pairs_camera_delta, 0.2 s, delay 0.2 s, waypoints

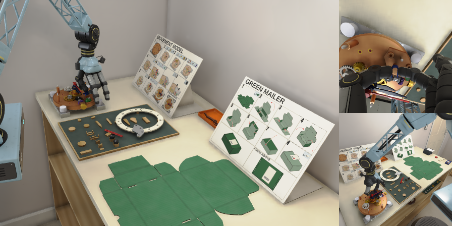R -378 -97 1695, -7 91 41, 77 31 -55, 10, tips 0 -19 158, 30 95 176, 0 15 160, -30 95 177. Base. Camera 804, 5 -88 -47

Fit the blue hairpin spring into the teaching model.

position x=+0 y=+11 z=+5 rotation rx=+0.7 ry=-0.7 rz=-0.7 grip=-10 thumb thumb_x=+0 thumb_y=+7 thumb_z=-4 index index_x=+0 index_y=+0 index_z=+0 middle middle_x=+0 middle_y=-9 middle_z=-4 ring ring_x=+0 ring_y=+0 ring_z=+0 | base forward=+0 left=+0 turn_left=+0.0
